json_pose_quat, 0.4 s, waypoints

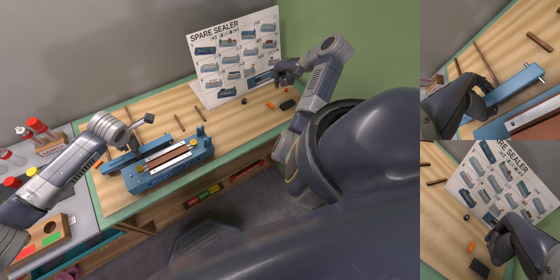R 444 -546 134, 0 0 -100, 99 14 0, 0, tips 21 44 80, 18 48 124, 6 44 75, -10 40 66, -22 38 59. L 490 36 54, -29 0 -96, -96 -1 29, 28, tips 16 -27 124, 24 -70 125, 7 -70 125, -10 -40 63, -21 -39 56. Base. Head -30 60. Camera 91 -35 682, 43 -25 -87, -50 -87 0
{"right": {"position": [0.444, -0.546, 0.134], "rotation": [0.001, -0.656, -0.755, 0.000], "gripper": 0.000, "thumb": [0.021, 0.044, 0.080], "index": [0.018, 0.048, 0.124], "middle": [0.006, 0.044, 0.075], "ring": [-0.010, 0.040, 0.066], "little": [-0.022, 0.038, 0.059]}, "left": {"position": [0.490, 0.036, 0.054], "rotation": [0.105, 0.701, -0.697, -0.106], "gripper": 0.028, "thumb": [0.016, -0.027, 0.124], "index": [0.024, -0.070, 0.125], "middle": [0.007, -0.070, 0.125], "ring": [-0.010, -0.040, 0.063], "little": [-0.021, -0.039, 0.056]}, "base": [0.000, 0.000, 0.000], "head": [-0.524, 1.046]}

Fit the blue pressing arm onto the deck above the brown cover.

{"right": {"thumb": [0.021, 0.045, 0.081], "index": [0.018, 0.047, 0.124], "middle": [0.006, 0.043, 0.075], "ring": [-0.010, 0.041, 0.067], "little": [-0.021, 0.039, 0.060]}, "left": {"position": [0.491, 0.036, 0.093], "rotation": [0.105, 0.701, -0.697, -0.105], "gripper": 0.014, "thumb": [0.017, -0.048, 0.117], "index": [0.023, -0.058, 0.122], "middle": [0.005, -0.058, 0.121], "ring": [-0.010, -0.040, 0.059], "little": [-0.021, -0.039, 0.054]}}
